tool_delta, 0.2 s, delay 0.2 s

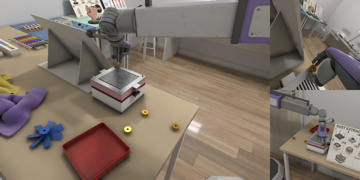R -65 335 675, 0 100 1, 17 -1 99, 31, tips 16 24 122, 24 70 123, 6 70 123, -8 30 75, -17 31 67. Base. Camera 1216, 3 58 81, 100 -5 0

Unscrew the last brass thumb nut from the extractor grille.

R500500501500500500491t499505500i500497500m500494500r500501502l500502504 B500500500
